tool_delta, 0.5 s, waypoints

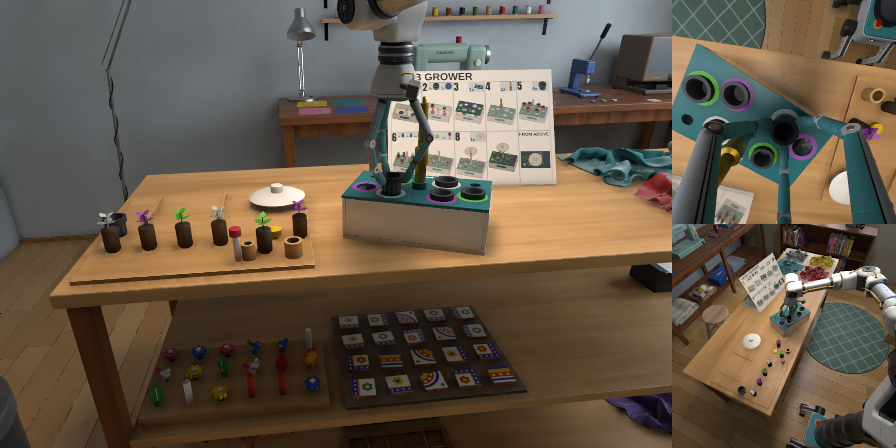R 101 283 847, 0 100 0, -96 0 27, 39, tips 0 -25 199, 23 13 199, -23 13 199. Base. Camera 408, -1 41 91, 100 2 0

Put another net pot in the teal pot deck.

R500500514500500500485t500507499i491494497m510494497 B500500500
